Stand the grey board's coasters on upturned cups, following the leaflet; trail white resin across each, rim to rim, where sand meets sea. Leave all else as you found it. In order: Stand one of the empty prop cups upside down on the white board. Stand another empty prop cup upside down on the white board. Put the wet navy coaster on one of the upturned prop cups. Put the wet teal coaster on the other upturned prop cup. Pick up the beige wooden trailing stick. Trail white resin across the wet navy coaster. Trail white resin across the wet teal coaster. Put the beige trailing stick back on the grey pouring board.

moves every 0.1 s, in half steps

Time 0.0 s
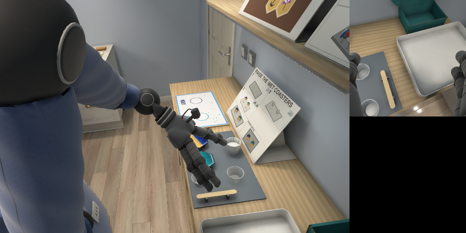C533 R518622372572564472467496406152t500408677i515590678m485590678e459512303

R498498502
B500502499
B501508496
B502515493
B502523489
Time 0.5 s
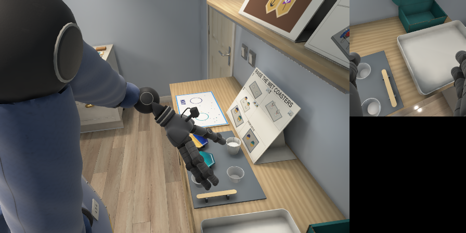C533 R517622374571564471465496406152t500408677i515590678m485590678e457512306

B503530485
B504537482
B504543479
B505549476
B506555473
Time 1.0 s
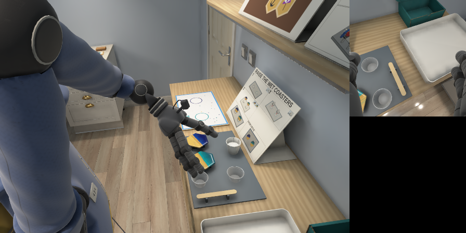C533 R510622385568564466458496409152t500408677i515590678m485590678e446512321

B507560471
B507563469
B507566467
B508568467
B508570466
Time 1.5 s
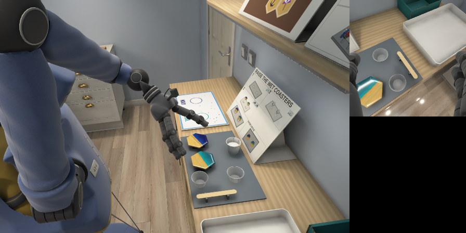C533 R501622404564564457447496415152t500408677i515590678m485590678e430512347

B508569466
B508568467
B508568467
B507567467
B507562469
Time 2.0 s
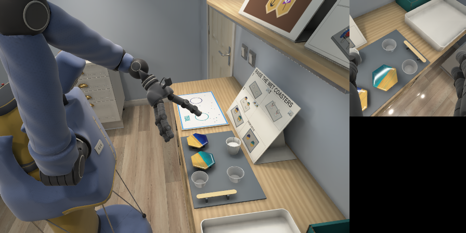C533 R495622424558564449437496423152t500408677i515590678m485590678e417512376

B507560471
B506555474
B505549476
B505544478
B504537482
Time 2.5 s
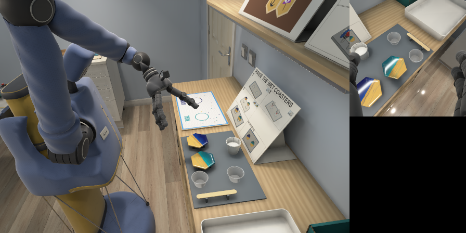C533 R491622439553564444430496429152t500408677i515590678m485590678e409512400

B503530485
B502523489
B501516493
B501508496
hold
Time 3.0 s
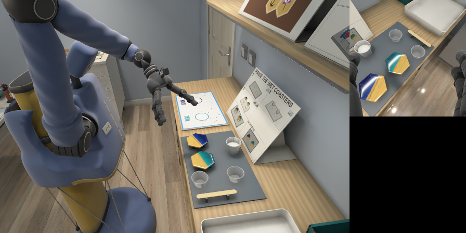C533 R491622444551564443427496431152t500408677i515590678m485590678e407512409

hold
hold
hold
R497496505
hold
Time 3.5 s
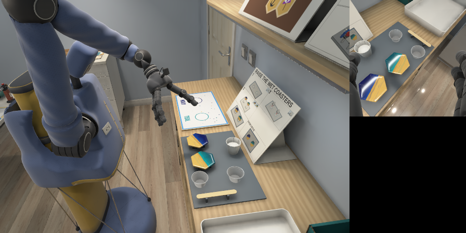C533 R491622444551564443427496431152t500408677i515590678m485590678e407512410

hold
Rt500501500i500499500m500499500
R501506494500504500500t500509500i500491500m500491500
R508516483502508500500t500512500i500488500m500488500e504500501
R519530465506514501500t500511500i500489500m500489500e511504496
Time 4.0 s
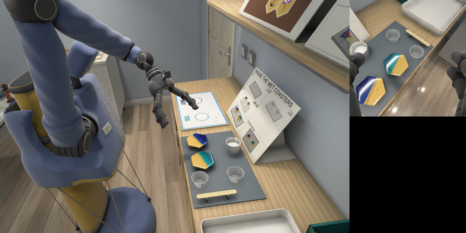C533 R492625441548565441424497435139t500418677i515580679m485580679e408512410

R525544448508520502500t500509499i500490499m500490499e539514479
R535560430510526502500t500507500i500489500m500489500e564524468
R539568422510530502500t500506500i500491500m500491500e551518488
R539568422508532502500t500506500i500496500m500496500e553518493
R534564425506530501500t500501500i500500499m500500499e566530477
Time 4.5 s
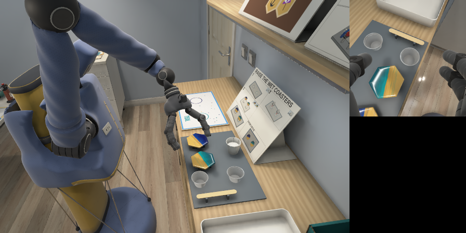C533 R502643420530572437410500457117t500429677i515568678m485568678e421517407

R527568438504522501500t500504501i500493500m500493500e572536470
R517566457502512500500t500499500i500498500m500498500e564534477
R506550479500506500500t500502500i500498501m500498501e546524485
R500530492t500514500i500491501m500491501e530516492
R498512502t500503499i500501500m500501500e516508493
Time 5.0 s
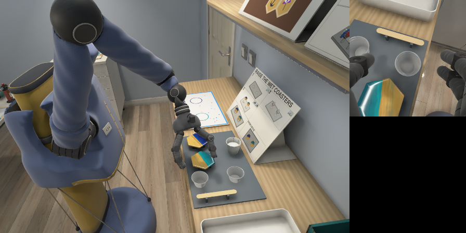C533 R506656411523573436406499466110t500432677i515564679m485564679e435524402

Re508504493
hold
hold
hold
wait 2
R497496505
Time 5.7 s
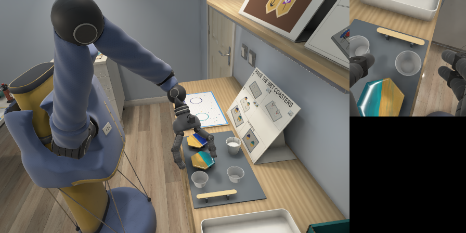C533 R506657412523573436406500466111t500433676i515566678m485566678e436524402

hold
R497496504
hold
hold
R498506500t500506500i500494500m500494500
R499518496t500511500i500489500m500489500
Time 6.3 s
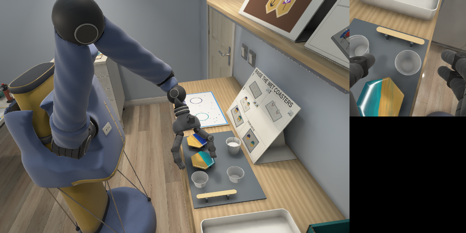C533 R506658411523573436406500465106t500435676i515563678m485563678e436524402

R500534490t500511500i500489500m500489500
R500544488t500508500i500489500m500489500e535520489
R500548488t500505500i500488500m500488500e537522491
R500546490t500504500i500488500m500488500e539524492
R500542492t500505500i500488500m500488500e537524489
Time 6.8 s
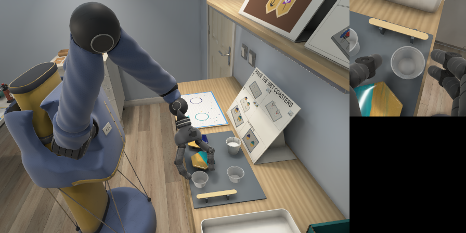C533 R506671408523573436406500466077t500446676i515546678m485546678e445530401

R502538492t500510500i500488500m500488500e535520491
R501530494t500512500i500488500m500488500
R499520496t500512500i500488500m500488500
R498510500t500512500i500488500m500488500
Rt500503501i500499500m500494500
